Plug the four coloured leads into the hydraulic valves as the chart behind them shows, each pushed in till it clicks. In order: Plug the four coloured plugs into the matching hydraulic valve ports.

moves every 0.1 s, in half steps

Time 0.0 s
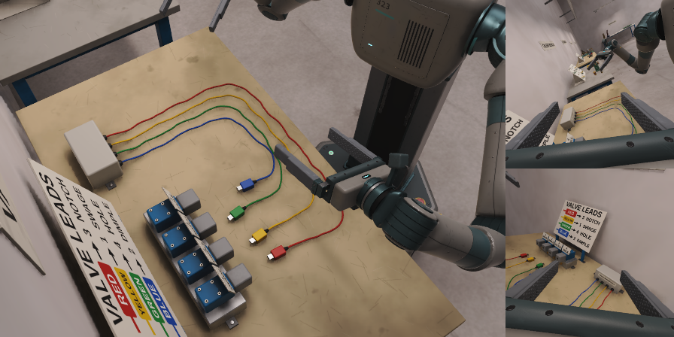C557 R453734508463528411407492536128e515787592 L522711397442522579581530551128e623751361

R503498500 L503498500500500500460
L503502500500494497460
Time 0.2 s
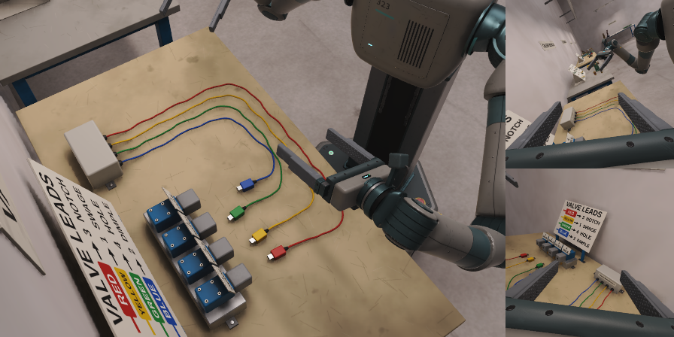C557 R453734508463528411407492536128e515787592 L522711397442522579580530551101e623751361

L500506497502486493460
L499514496503476487460
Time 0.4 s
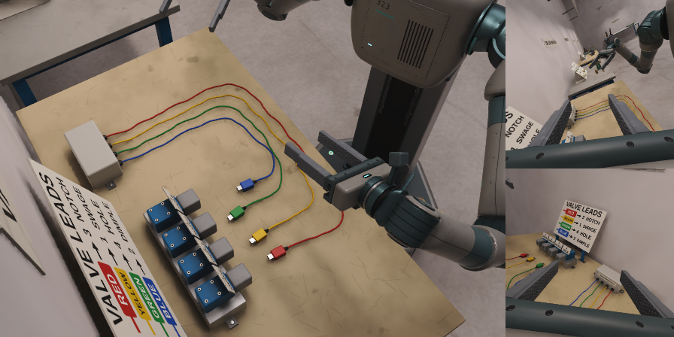C557 R453734508464528411407492536128e515787592 L522711396439523576579528555062e624752361

L498518494503468482470
L496522493502462477500
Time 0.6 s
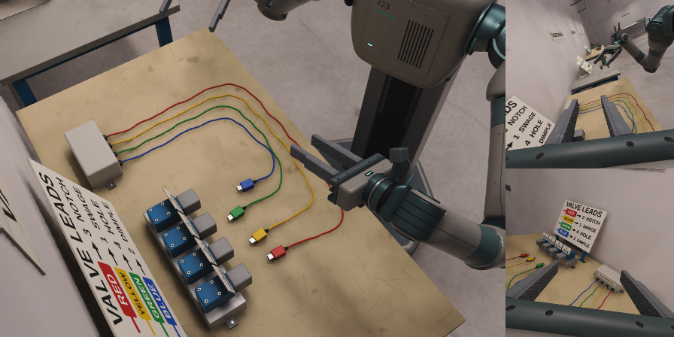C557 R453734508464528411407492536128e515787592 L521713396435525572576525560046e628752360

L497524490502458477500
L497528490502456477500
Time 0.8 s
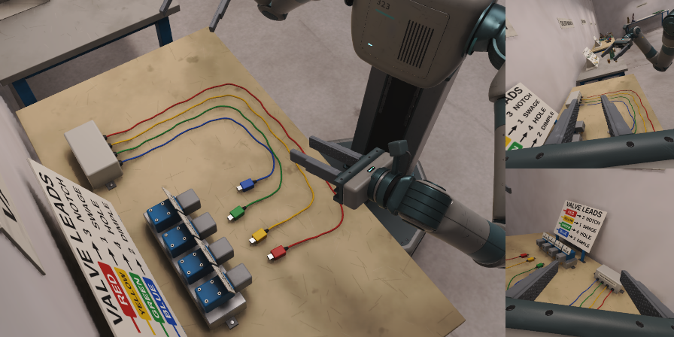C557 R453734508464528411407492536128e515787592 L521715395428530562568518571046e632751359

L498528488504456476500
L500530490504456476500
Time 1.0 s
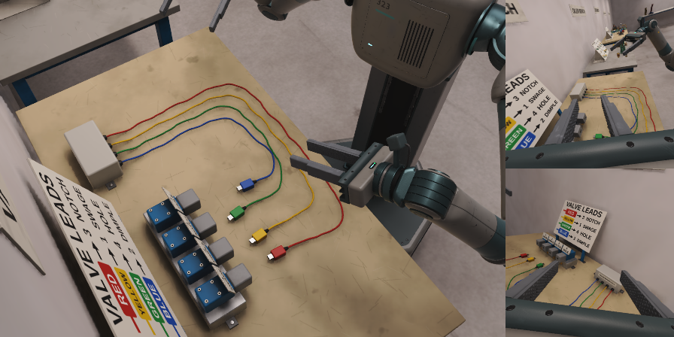C557 R453734508464528411407492536128e515787592 L520718394423535553560513579046e637749359

L500528490504456476500
L500530490504456476500
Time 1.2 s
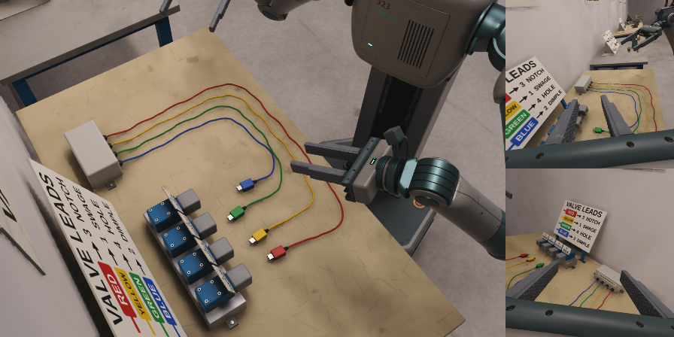C557 R453734508463528411407492536128e515787592 L520721393419539544550508586046e640747358

L501532489504456476500
L501534489504458476500
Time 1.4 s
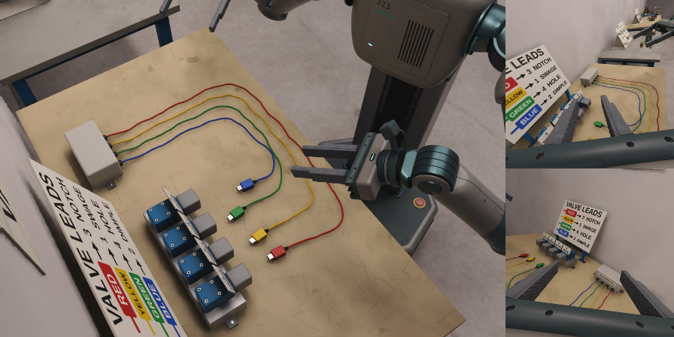C557 R453734508463528411407492536128e515787592 L520723392417545534540504592046e642745357

L501536489504458476500
L503536487504456476500
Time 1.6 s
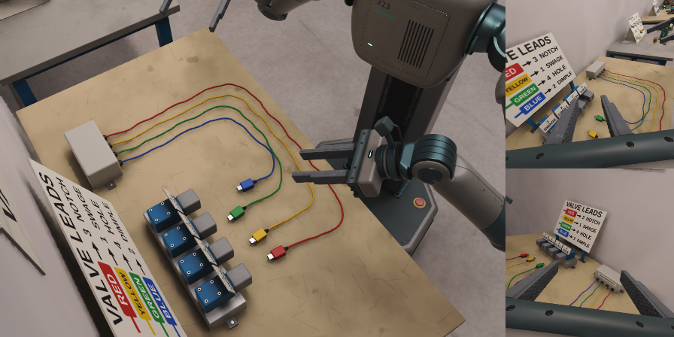C557 R453734508463528411407492536128e515787592 L520726391417550525529501596046e642743356

L503538487501456476500
L504542489502456475500
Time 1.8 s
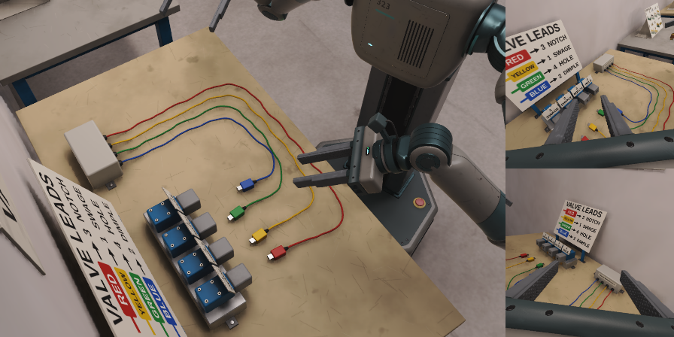C557 R453734508463528411407492536128e515787592 L520730390418556515517498599046e640741355

L505544491502456475500
L507550489504456476500
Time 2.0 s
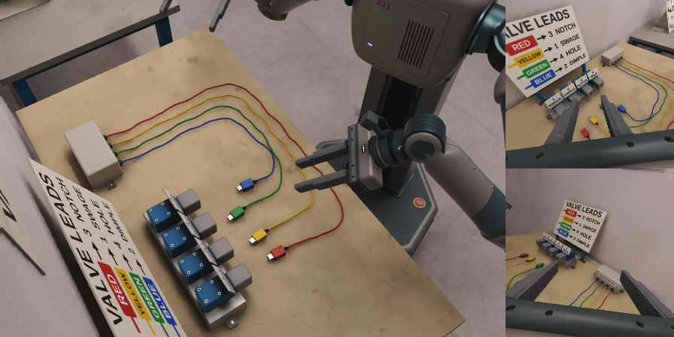C557 R453734508463528411407492536128e515787592 L520734389421561505504497600046e637740355

L507554489504456476500
L507568489504456476500
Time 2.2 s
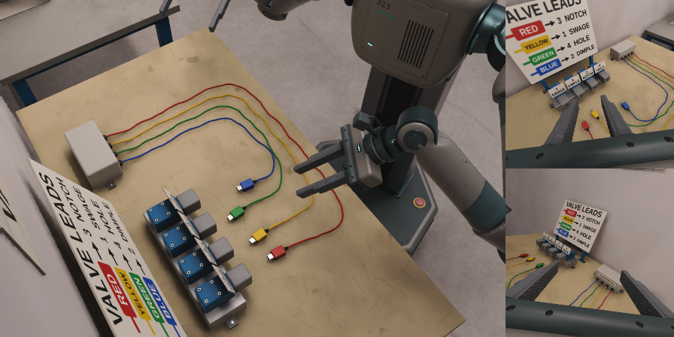C557 R453734508463528411407492536128e515787592 L520739388425566497491495600046e634740355

L507584489501458476500
L508606491502460477500
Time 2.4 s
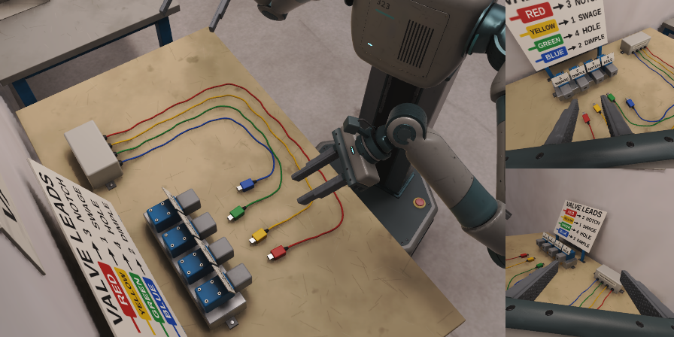C557 R453734508463528411407492536128e515787592 L520746387431571488479496598046e629741356

L510626490502462477500
L511638491503464479500
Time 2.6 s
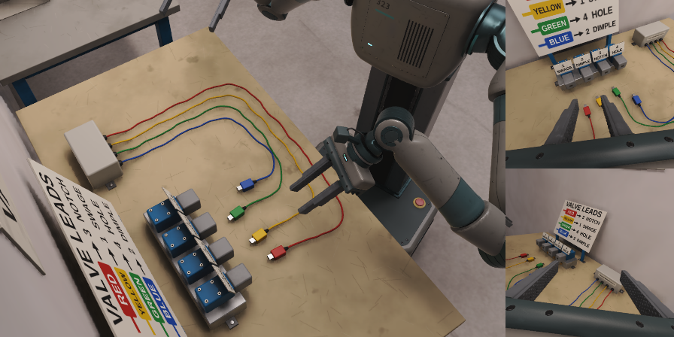C557 R453734508463528411407492536128e515787592 L521754387435574484471496596046e627745358

L510644490502464480500
L508632494502468483500
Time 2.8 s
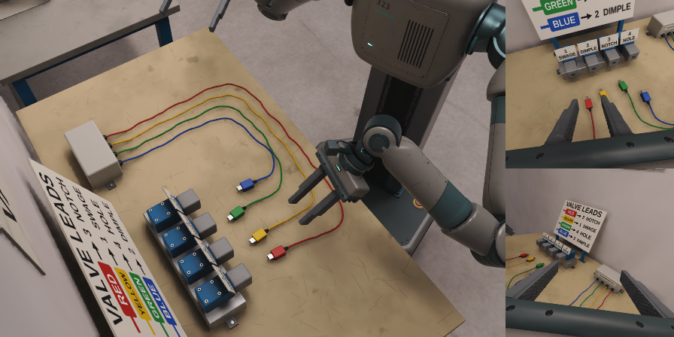C557 R453734508463528411407492536128e515787592 L521768386443579477459497591046e625750360

L507612496501474486500
L507576496500482490500
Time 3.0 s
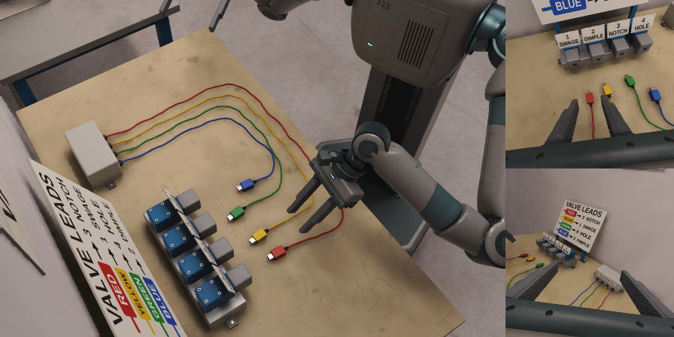C557 R453734508463528411407492536128e515787592 L522776385447581474454499589046e624756363

L507542499
hold
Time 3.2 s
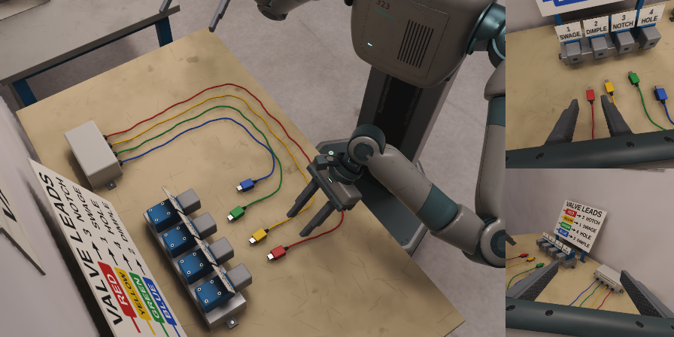C557 R453734508464528411407492536128e515787592 L522780385450582472451500587046e623758364

hold
hold
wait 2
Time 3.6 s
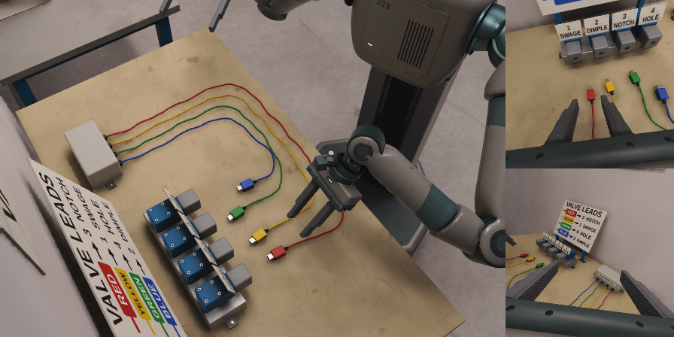C557 R453734508463528411407492536128e515787592 L522781385450582472450500587046e623758365

hold
hold
L503496500
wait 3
L492522494
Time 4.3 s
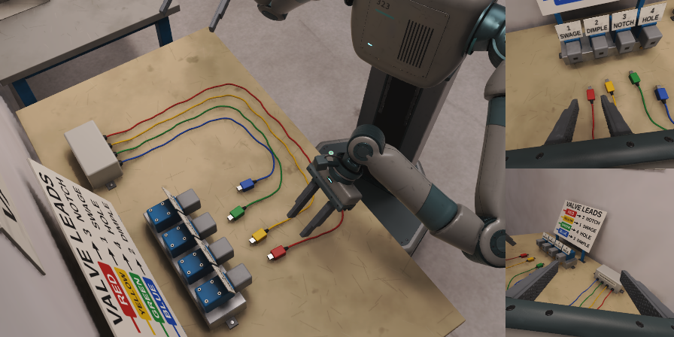C557 R453734508464528411407492536128e515787592 L522781385450582472450500587046e623758365

L479550487
L464582478502500499500
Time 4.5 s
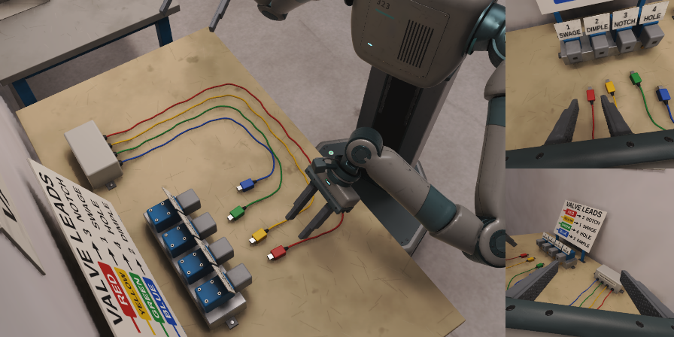C557 R453734508463528411407492536128e515787592 L521782385450582472450500587046e623760365

L456596474
L457596476
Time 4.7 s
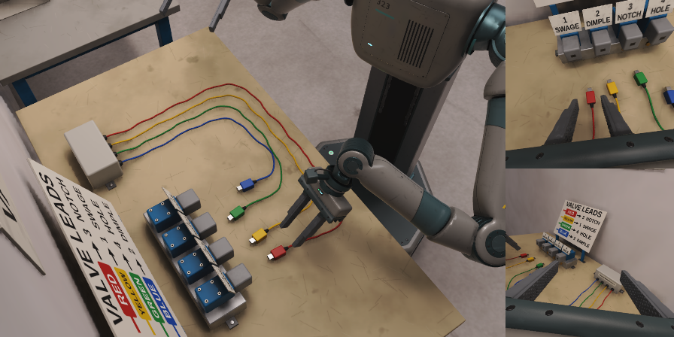C557 R453734508463528411407492536128e515787592 L517792382451583472450500587046e623763367

L465584480
L476570486
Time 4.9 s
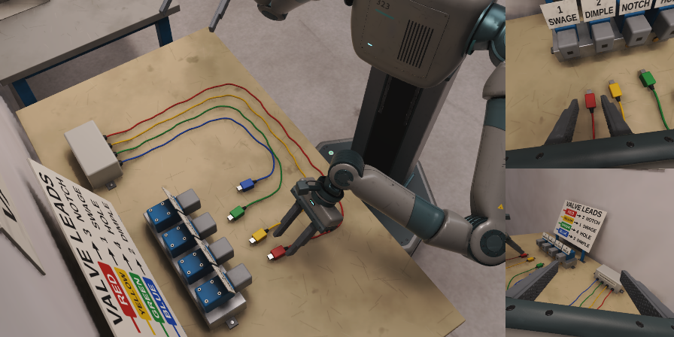C557 R453734508463528411407492536128e515787592 L513799380451583472450500587046e623766369

L487556490
L493534495
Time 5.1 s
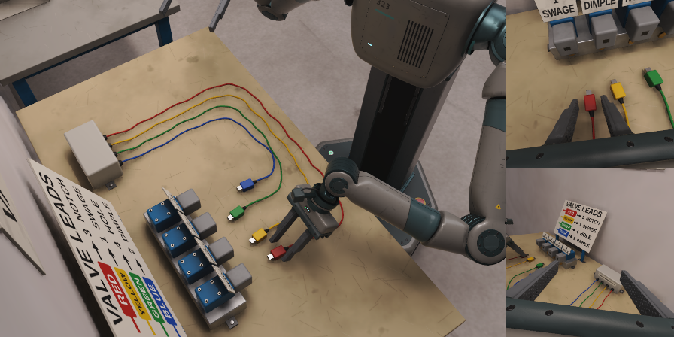C557 R453734508463528411407492536128e515787592 L512803379451583472450500587046e623768371

L499518498
hold
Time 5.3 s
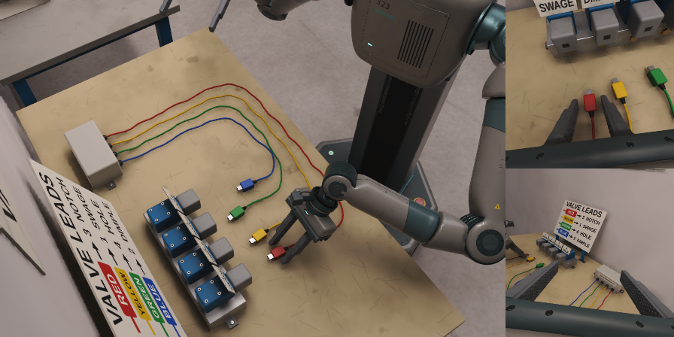C557 R453734508463528411407492536128e515787592 L511807379451583472450500587046e623769371

L503500500498500501460
L503498500500500500460
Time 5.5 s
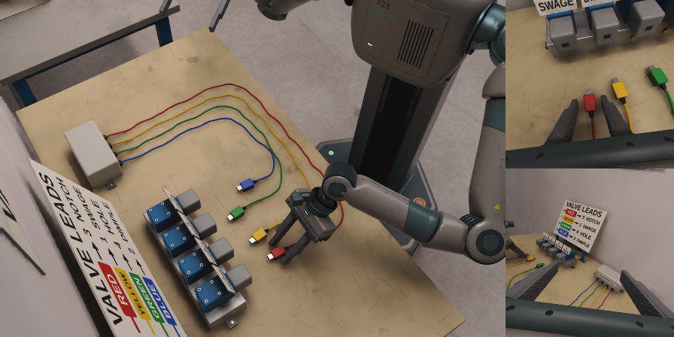C557 R453734508464528411407492536128e515787592 L511807379451583472450500587035e623769371

L501498502500500500465
hold
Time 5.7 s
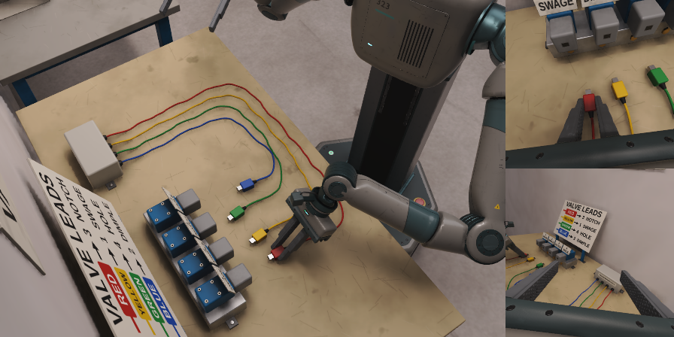C557 R453734508464528411407492536128e515787592 L511807379451583472450500587023e623769371

L501494502
L498472504
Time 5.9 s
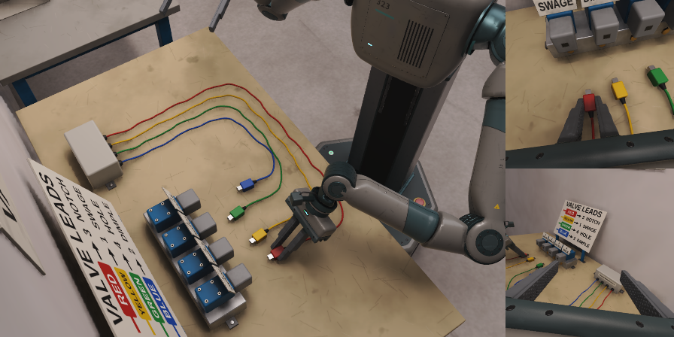C557 R453734508464528411407492536128e515787592 L511807379451583472450500587023e623769371

L489450509
L463438525500498500500e442474496
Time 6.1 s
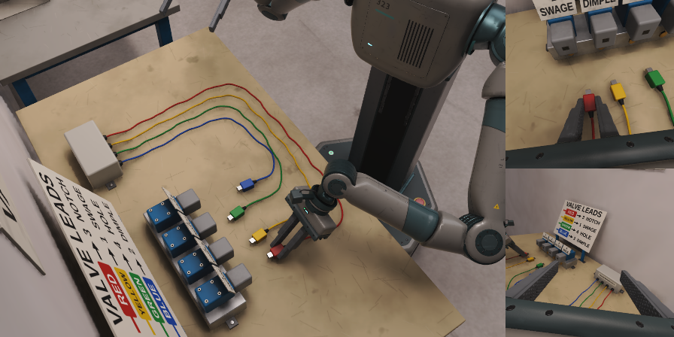C557 R453734508463528411407492536128e515787592 L511804379451582472450500587023e622768371

L438440544500496500500e410476510
L416452559500494500500e388482525
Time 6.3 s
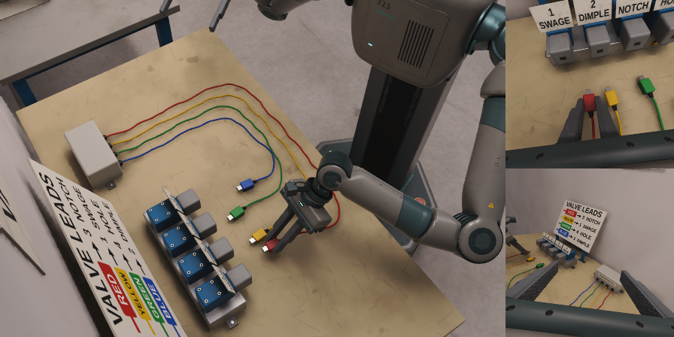C557 R453734508463528411407492536128e515787592 L506799382451582472450500586023e615765371

L405462568500494500500
L401468571498494501500
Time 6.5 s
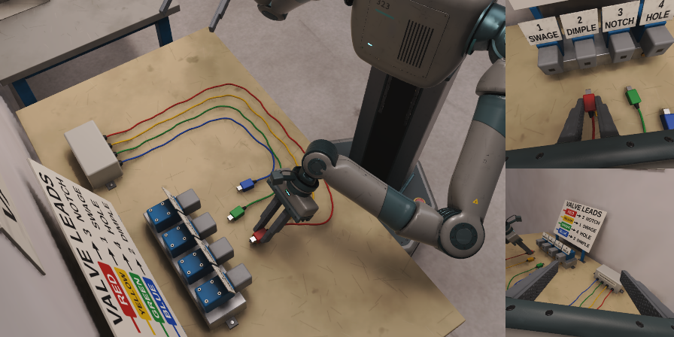C557 R453734508463528411407492536128e515787592 L498796387452583471448500585023e605764374

L404472572498494501500e381472544
L416476561e397458533
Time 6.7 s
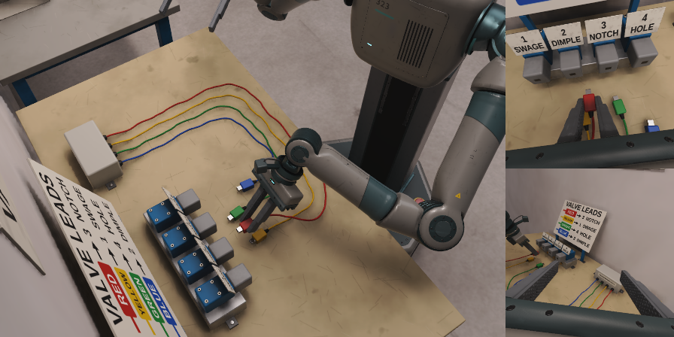C557 R453734508463528411407492536128e515787592 L490794393452583470447500585023e595763378

L433480550501496502500e419460525
L459486532501498502500
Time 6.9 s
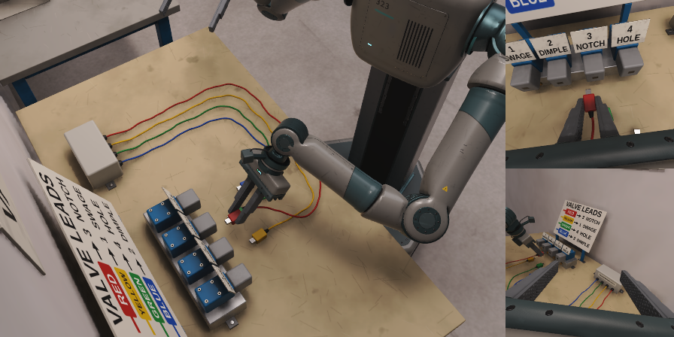C557 R453734508463528411407492536128e515787592 L485792397453582469446501584023e588759380

L480492517
hold
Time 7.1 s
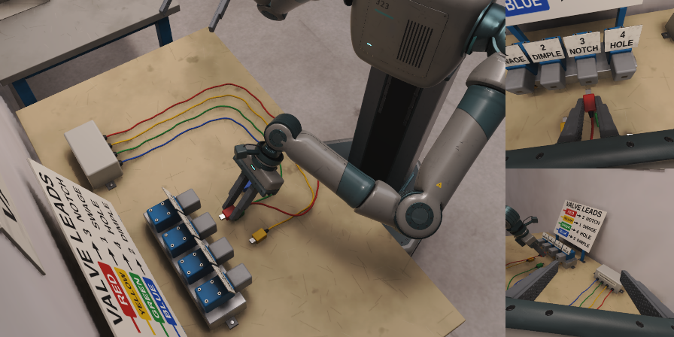C557 R453734508464528411407492536128e515787592 L481791399453582469445500584023e585758381

hold
hold
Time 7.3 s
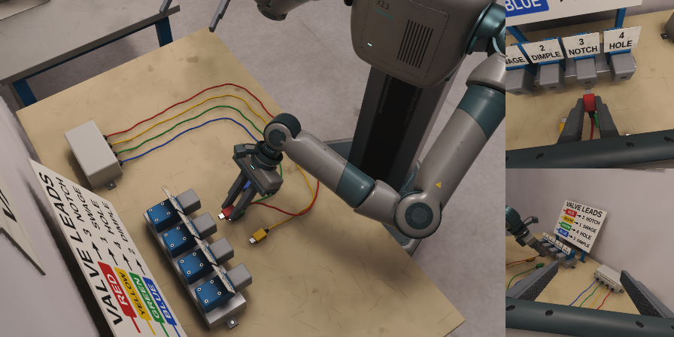C557 R453734508464528411407492536128e515787592 L481791400453582469445500584023e585758381

hold
L495498497
L488498492
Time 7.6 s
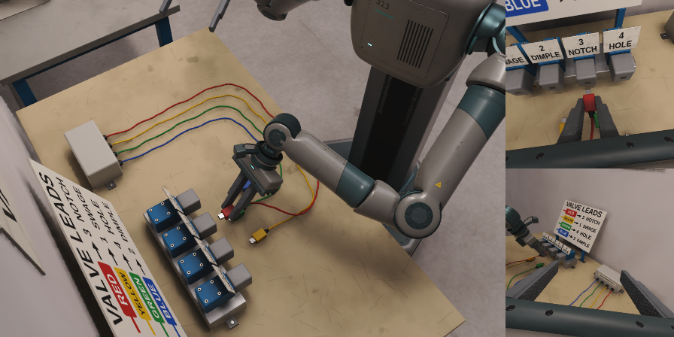C557 R453734508464528411407492536128e515787592 L481791400452582469445500584023e585758381

L485498489
L485498489
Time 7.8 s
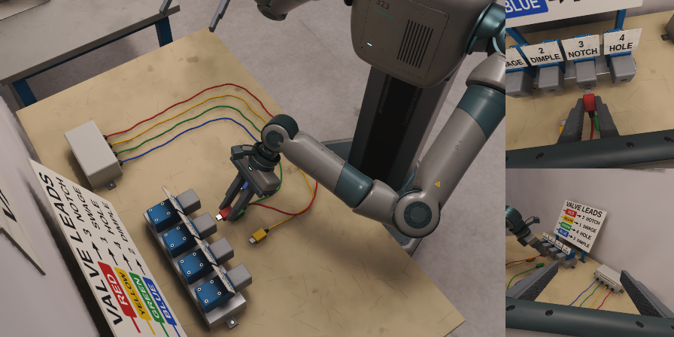C557 R453734508463528411407492536128e515787592 L479791399453582469445500584023e584757381

L487498490
L488496492
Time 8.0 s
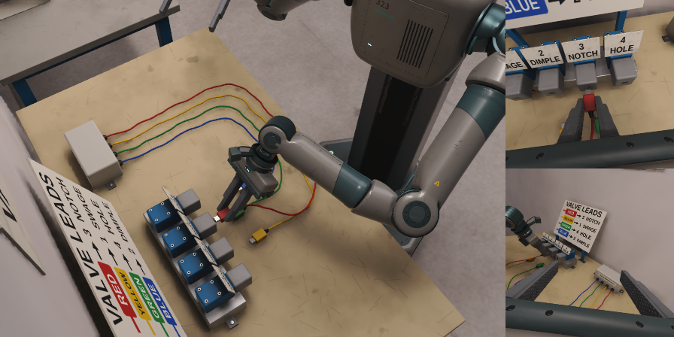C557 R453734508463528411407492536128e515787592 L478792398453582469445500584023e583757381

L487496490
L485496489
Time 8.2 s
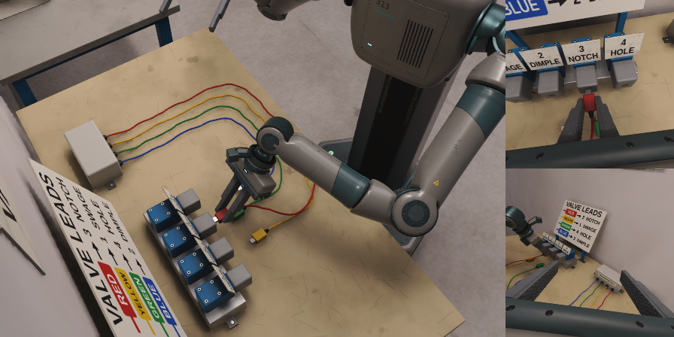C557 R453734508463528411407492536128e515787592 L477791397453583469445500584023e583756382

L482498484498500501500
L478498482
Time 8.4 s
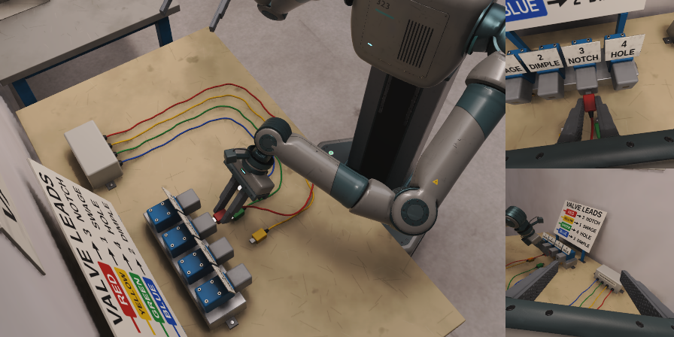C557 R453734508463528411407492536128e515787592 L476791397453583470445500584023e582756382

L478498482
L476498481497500505500
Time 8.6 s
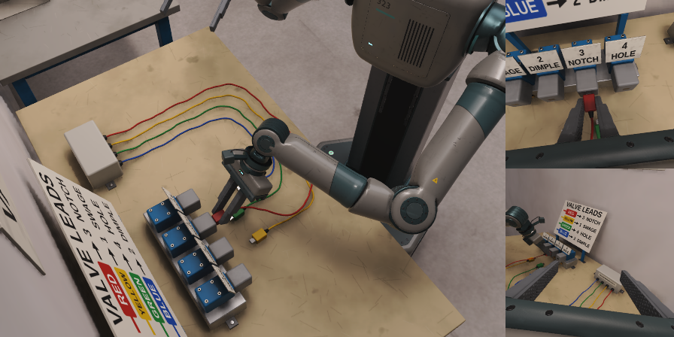C557 R454734508463528411407492536128e515787592 L474791396453583470445500584023e581755382

hold
hold
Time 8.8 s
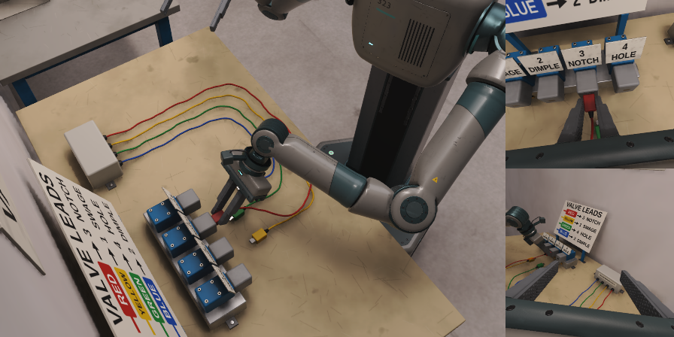C557 R454734508464528411407492536128e515787592 L475791396453583470446500584023e581755382

L490498490
R499500498 L495498494498498504500
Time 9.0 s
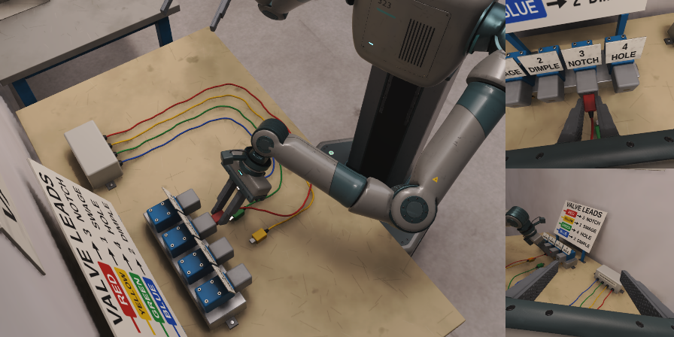C557 R454734509463528411407492536128e515787592 L475791396453583470446500584023e581755382

L502498499
L506498501
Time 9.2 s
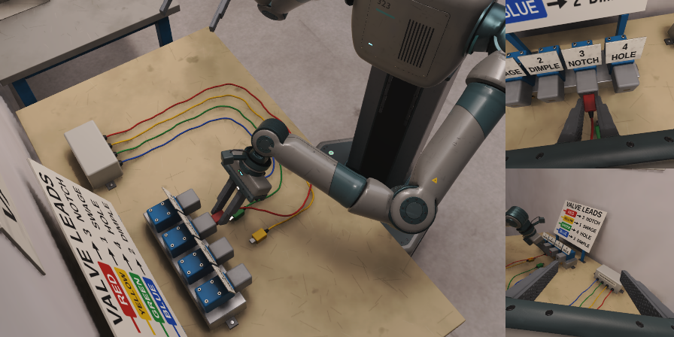C557 R453734508463528411407492536128e515787592 L474791396453583469445500584023e581755382

L507498502
hold
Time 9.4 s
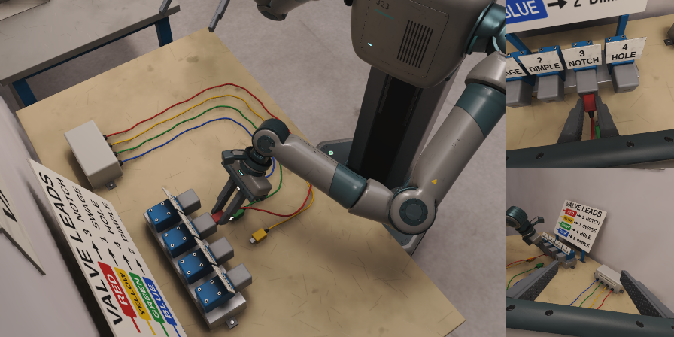C557 R453734508463528411407492536128e515787592 L474791396453582469445500584023e582756382

L506498501500500500500
hold
